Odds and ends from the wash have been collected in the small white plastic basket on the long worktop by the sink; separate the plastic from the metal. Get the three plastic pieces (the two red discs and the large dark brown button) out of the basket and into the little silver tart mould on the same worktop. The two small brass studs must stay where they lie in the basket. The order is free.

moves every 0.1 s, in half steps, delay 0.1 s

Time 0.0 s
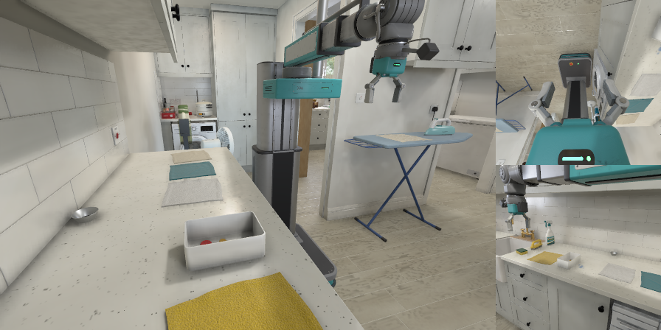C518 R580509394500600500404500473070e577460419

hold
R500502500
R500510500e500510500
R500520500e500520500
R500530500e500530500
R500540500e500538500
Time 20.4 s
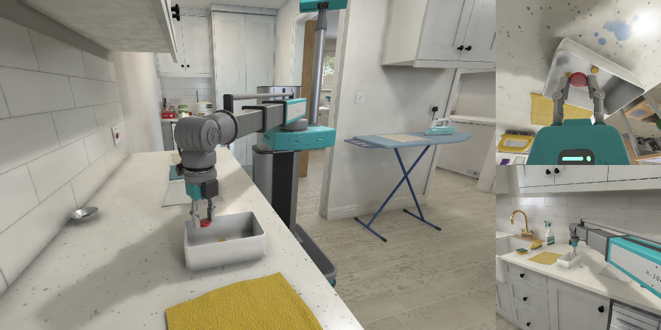C518 R473570363500600500571500571027e484521387

hold
hold
hold
R495500503500498500500
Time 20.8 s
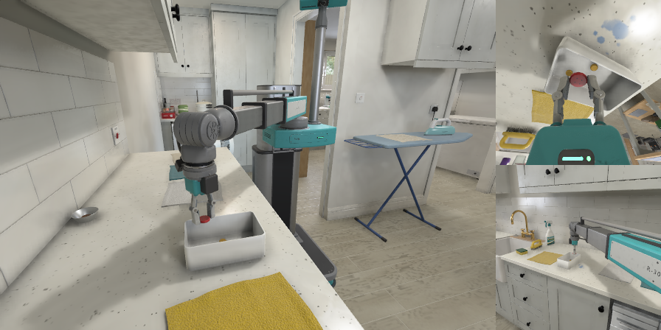C518 R473568363500600500571500571027e484519387

R476500510500492500500
R450500517500484502500
R422500525500476502500
R407500532500470502500
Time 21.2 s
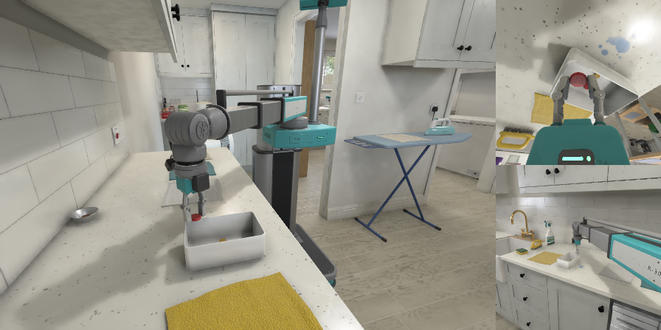C518 R465568366499600500564501577027e479520389

R400500535499468504500
R400500535501468504500
R401500533501468504500
R401500533501468504500
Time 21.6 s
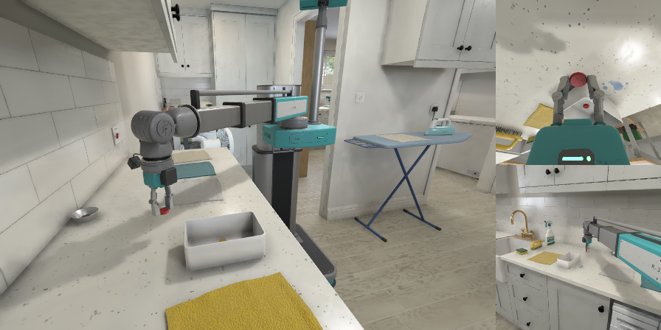C518 R444568373498600499544502590027e461520395

R402500535501468504500
R402500535499468506500
R401500533499466506500
R401500533501466504500
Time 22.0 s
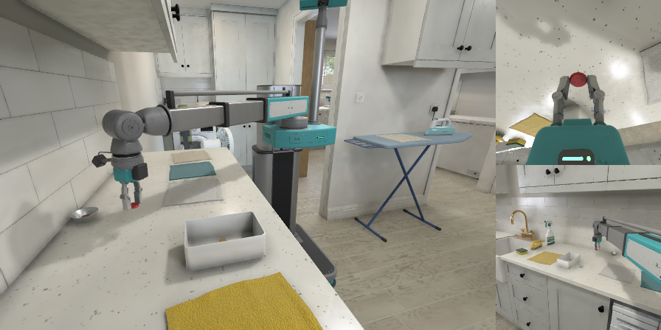C518 R422568381495600498521503598027e443520401

R401498533503468505500
R400498535503468505500
R402500535501468504500
R405500532501470504500
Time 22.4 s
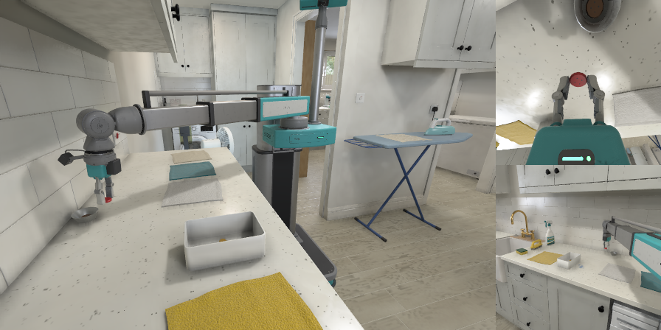C518 R400568388492600498495501600027e424519407

R416498527501472504500
R431498524501478504500
R454498516502486502500
R474500510502492502500
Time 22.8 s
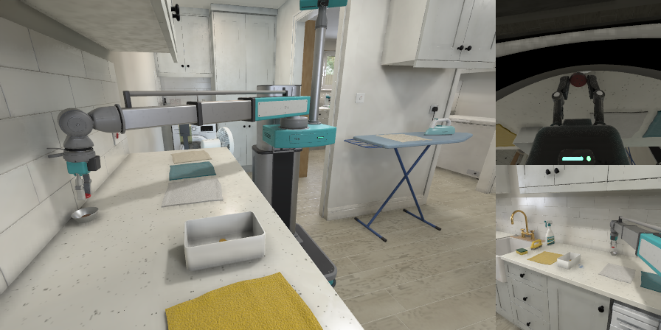C518 R383568394490599497477500597027e408520412

R489500504
R496500501500498500500
hold
hold
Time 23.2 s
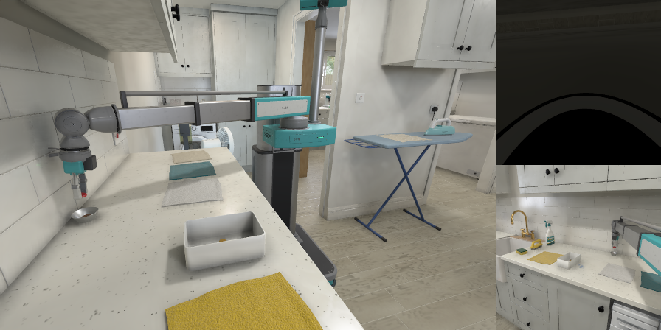C518 R380568395490599497474500597027e405520413

hold
R500504500
R500518500e500518500
R500534500e500534500
R500546500e500542500
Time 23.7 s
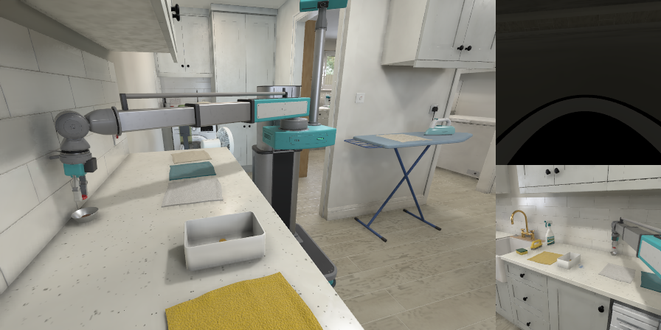C518 R380571395490599497474500597027e404521413

R500548500e500544500
R500542500e500542500
R500528500e500528500
hold
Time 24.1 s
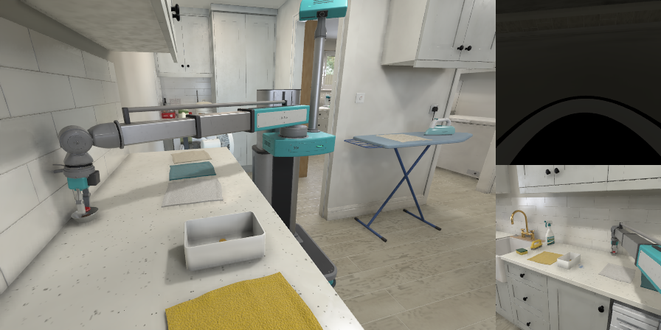C518 R380580395490599497474500597027e404531413

hold
hold
hold
R500498500500500500510
R500500500500500500503
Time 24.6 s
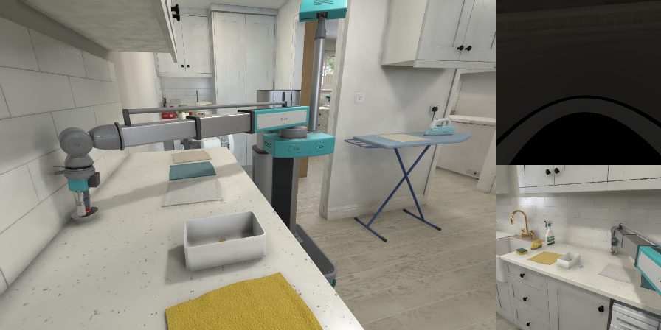C518 R380581395490599497474500597027e404532413

R500500500
hold
hold
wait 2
R500494500
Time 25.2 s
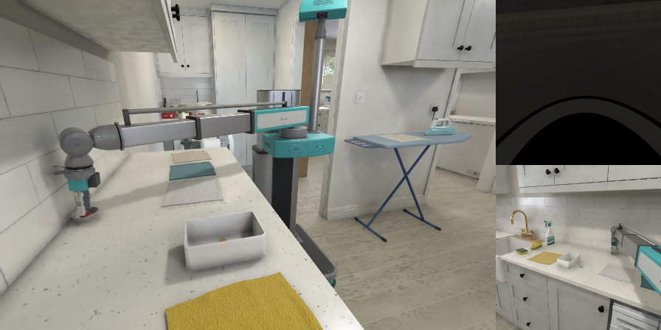C518 R380581395490599497474500597030e404532413

R500482500e500482500
R500466500e500468500
R500454500e502458500
R500450500e502456500
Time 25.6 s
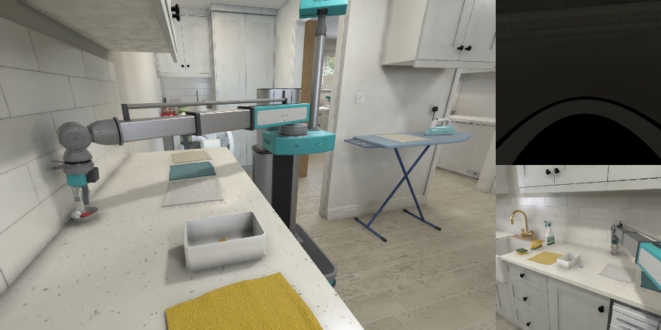C518 R380576395490599497474500597030e404528413

R500456500e500456500
R500470500e500470500
hold
hold
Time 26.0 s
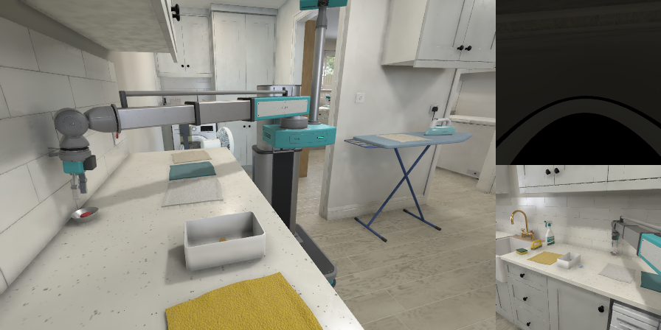C518 R380568395490599497474500597030e404520413

hold
hold
R526500490502492500503
R554500481502484498500
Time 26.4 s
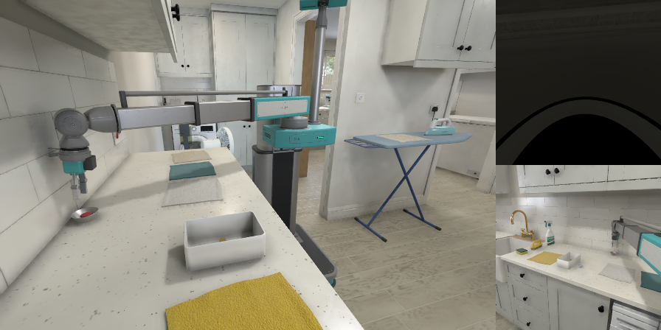C518 R381568395490599498473500596030e404520413

R580500472502478498500
R594500466502474498500
R602500464502472498500
R602500464502470498500
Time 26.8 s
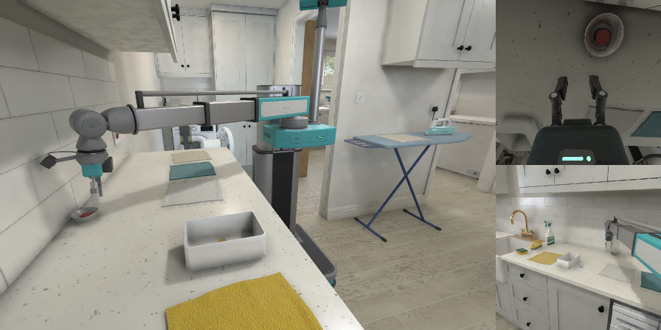C518 R399568388491600498457498590033e419520408

R600500463503470496500
R600500463503472496500
R600500463503472496500
R600500463503472496500
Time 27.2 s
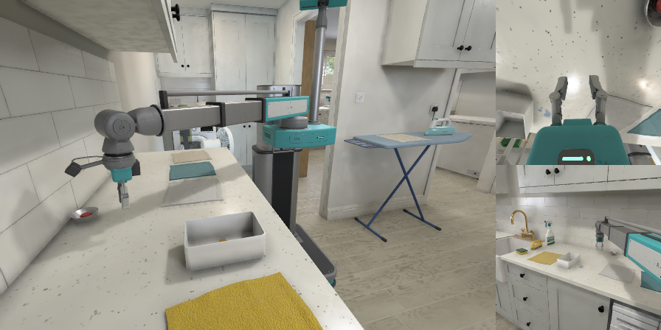C518 R421568380494600498438497578033e438520402

R598500463502470498500
R600500463502470498500
R602500464503472496500
R600500463501472496500
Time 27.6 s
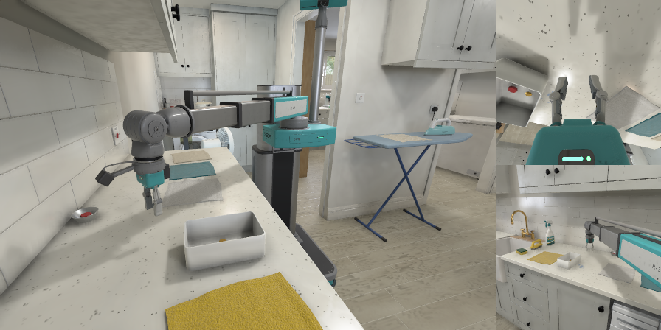C518 R443568372495600499422497563033e457520395

R598500463501472496500
R600500463501472496500
R600500463501470496500
R598500465500472498500
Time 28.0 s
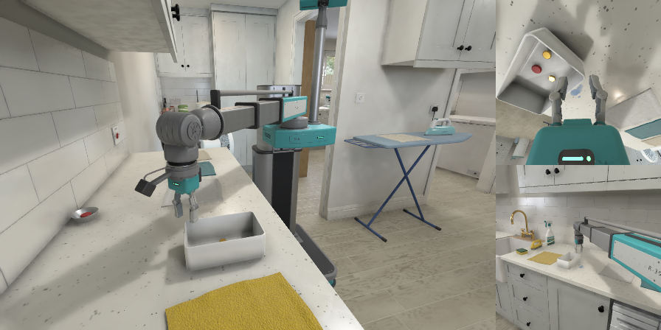C518 R465568364498600500410498544033e476520388

R585500471500476498500
R567500476500480498500
R546500484500486498500
R526500490500492498500
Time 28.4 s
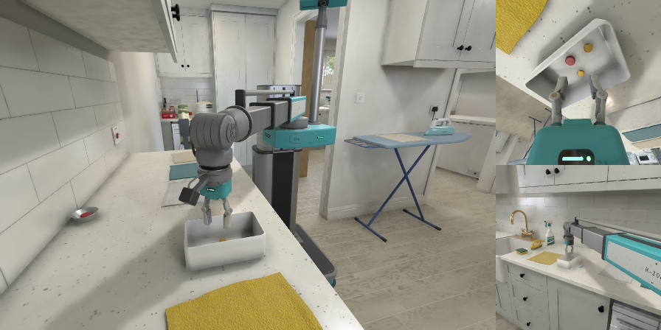C518 R483568358499600500404499528033e492520382

R513500494
hold
hold
hold
R500504500
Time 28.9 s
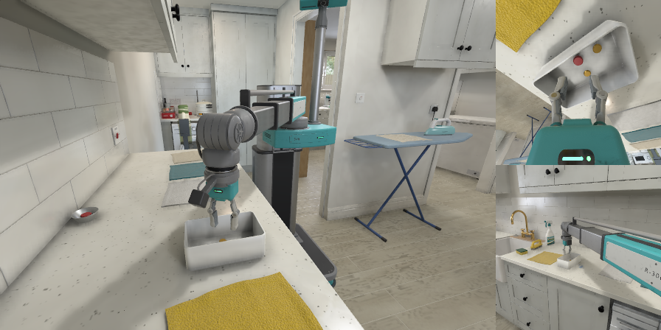C518 R485568356500600500403500526033e495520381

R500516500e500516498
R500534500e500532500
R500548500e500542500
R500554500e500546500
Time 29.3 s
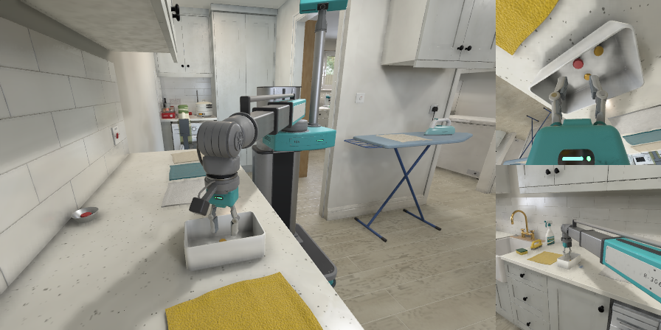C518 R485573356500600500403500526033e495523381

R500554500e500544500
R500550500e500544500
R500540500e500540500
R500522500e500522500
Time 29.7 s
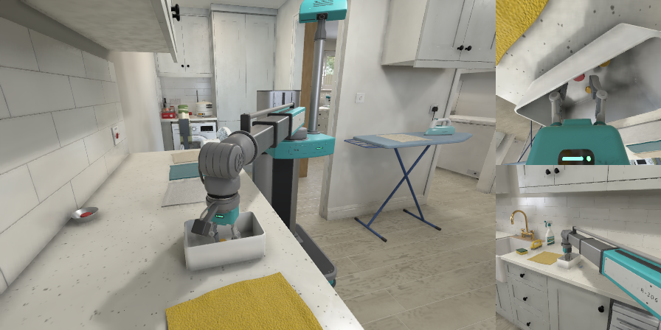C518 R485583356500600500403500526033e495533381

hold
hold
hold
hold
R500500500500500500485
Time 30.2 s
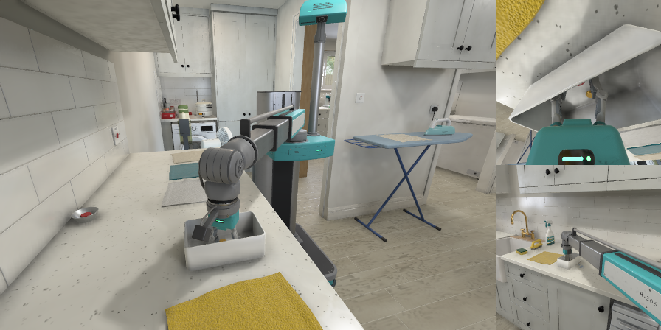C518 R485585356500600500403500526033e495536380

hold
hold
hold
hold
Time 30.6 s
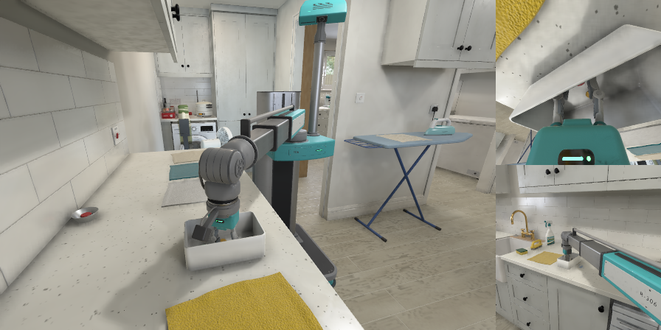C518 R485585356500600500403500526022e495536380

hold
R500500500500500500496
hold
hold
hold
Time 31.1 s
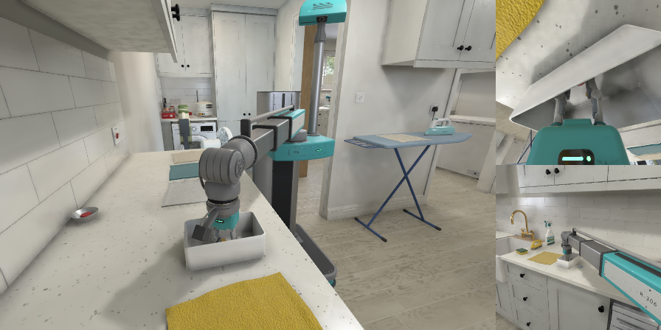C518 R485585356500600500403500526021e495536380

hold
R500496502
R500484502e500484500
R500466500e500468498
R500452500e500458498
R500446500e500454498
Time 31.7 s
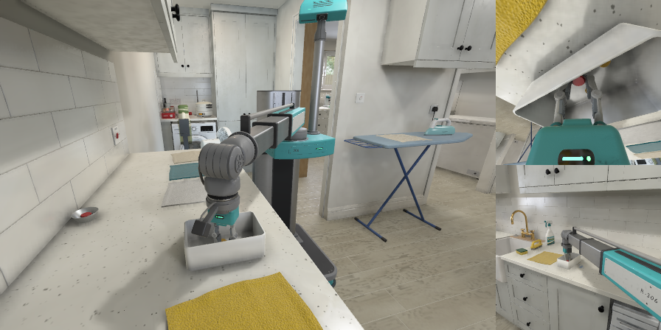C518 R485582357500600500403500526021e495533381

R500444500e500456500
R500446500e500456498
R500456500e500458500
R500474500e500474500
